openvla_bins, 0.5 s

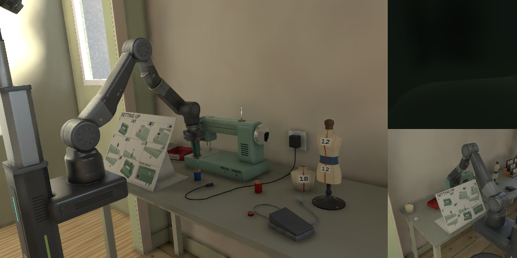R 14 120 1615, 14 96 25, 68 10 -73, 12. Base. Camera 524, -8 -97 -21

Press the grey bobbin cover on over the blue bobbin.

128 119 126 128 128 128 1 128 128 128
